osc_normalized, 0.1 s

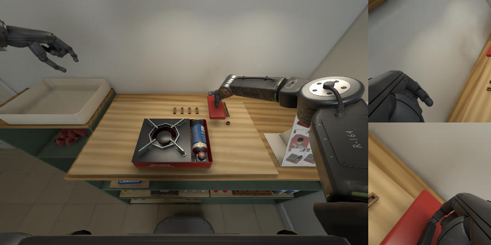R 697 -186 106, 0 0 -100, 100 -3 0, 34, tips 13 7 105, 11 69 105, 5 38 53, -8 34 48, -18 34 44. L 525 360 405, 26 -16 -95, -81 50 -31, 22, tips 12 -15 105, 13 -63 106, 5 -37 62, -8 -34 55, -18 -33 50. Base. Head 0 48. Camera 134 1 566, 67 0 -74, 0 -100 0

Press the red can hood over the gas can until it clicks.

[-0.033, 0.018, 0.130, 0.006, -0.002, 0.005, 0.53, 0.000, 0.000, 0.000, 0.000, 0.000, 0.000, 0.000, 0.000, 0.000, 0.000, 0.000, 0.000, 0.000, 0.000, 0.000, 0.000, 0.000, 0.000, 0.000, 0.000, 0.000, 0.46, 0.000, 0.000, 0.000, 0.000, 0.000, 0.000, 0.000, 0.000, 0.000, 0.000, 0.000, 0.000, 0.000, 0.000, 0.000, 0.000, 0.000, 0.000, 0.000, 0.000]
